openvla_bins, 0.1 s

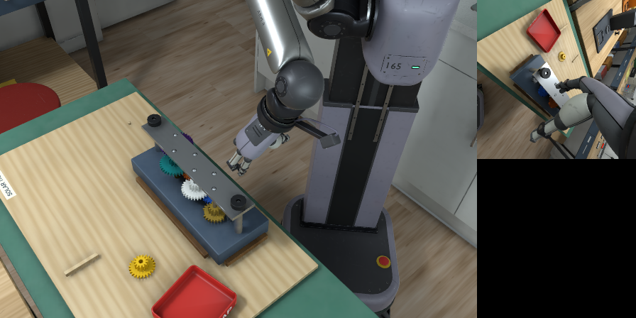R 41 -10 882, 16 18 97, -83 56 3, 81, tips 13 -11 103, 20 89 104, 5 90 105, -8 34 55. Base. Camera 1730, 1 -68 -74

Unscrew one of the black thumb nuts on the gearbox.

123 132 124 111 127 141 255 128 128 128 128 128 128 128 128 128 128 128 128 128 128 128
